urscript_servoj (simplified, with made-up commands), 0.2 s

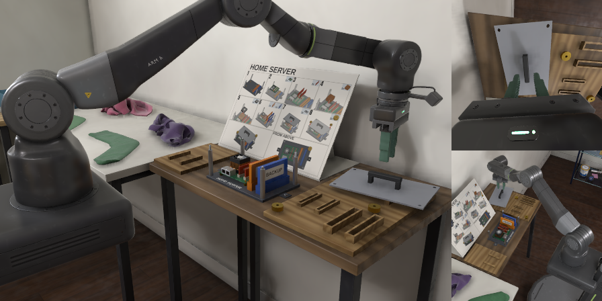R joints 19 73 29 0 78 57, 741 -297 110, 0 0 -100, -97 -25 0, 29. Torso joints 485. Base. Camera -114 -820 446, 56 76 -32, 80 -60 -2
servoj([0.3234, 1.2715, 0.5110, 0.0012, 1.3571, 0.9901])
rq_move(187)
set_torso([0.485])
set_base([0.000, 0.000, 0.0000])

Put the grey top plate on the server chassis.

servoj([0.3208, 1.2971, 0.5214, 0.0002, 1.3165, 1.0047])
